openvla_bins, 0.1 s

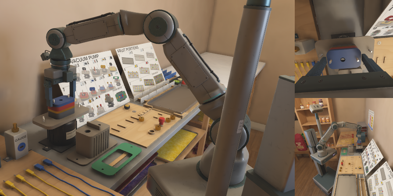R -317 4 992, -9 93 35, 50 -27 83, 100. Base. Camera 563, 9 -93 -35

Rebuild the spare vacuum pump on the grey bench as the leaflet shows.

130 119 127 128 128 128 231 128 128 128
